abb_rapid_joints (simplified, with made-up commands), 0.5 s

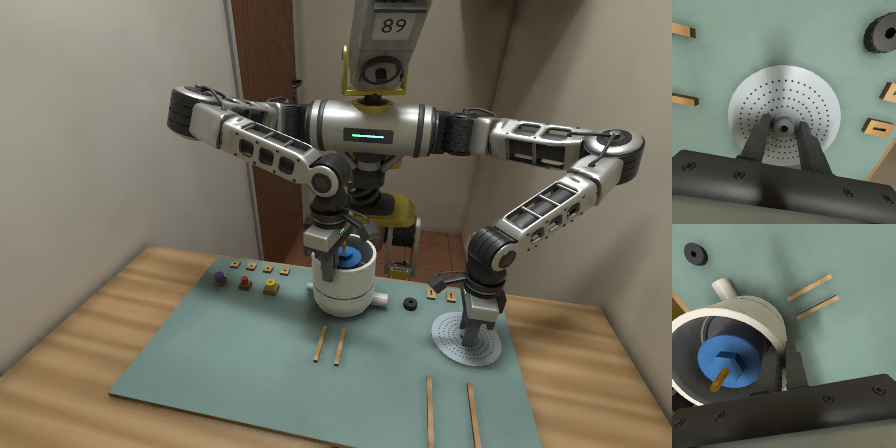R joints 109 20 -108 103 -75 75 4, 400 -33 139, 1 0 -100, 96 -27 1, 7. L joints 103 54 -123 112 -92 66 -35, 401 248 31, 0 0 -100, -100 2 0, 33. Torso joints 393. Base. Camera 915 73 583, -83 -15 -53, -19 98 1
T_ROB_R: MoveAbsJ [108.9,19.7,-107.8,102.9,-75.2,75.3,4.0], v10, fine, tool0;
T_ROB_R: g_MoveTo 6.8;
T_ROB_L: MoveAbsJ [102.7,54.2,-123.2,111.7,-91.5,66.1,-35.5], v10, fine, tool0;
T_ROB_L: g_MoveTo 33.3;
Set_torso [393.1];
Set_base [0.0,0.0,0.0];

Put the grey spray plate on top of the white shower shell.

T_ROB_R: MoveAbsJ [108.8,19.8,-107.9,103.2,-75.4,75.1,4.2], v10, fine, tool0;
T_ROB_R: g_MoveTo 21.8;
T_ROB_L: g_MoveTo 0.2;
Set_base [-0.1,0.0,0.0];
